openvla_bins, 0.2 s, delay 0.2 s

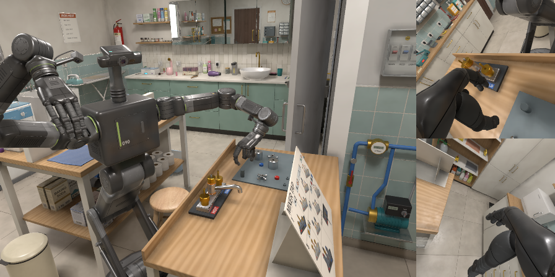R -356 -26 742, 4 93 37, 72 23 -65, 96, tips 15 -12 123, 21 106 124, 4 106 125, -13 107 122, -28 104 102. L 167 100 1289, 0 94 35, 88 -17 45, 62, tips 15 -8 124, 24 -85 126, 7 -85 125, -10 -40 66, -22 -39 59. Base. Camera 703, -4 -93 -37

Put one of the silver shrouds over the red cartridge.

128 128 128 128 128 128 255 128 128 128 128 128 128 128 128 128 128 128 128 128 128 128 149 124 146 125 85 110 166 128 128 128 128 128 128 128 128 128 128 128 128 128 128 128 128 128 128
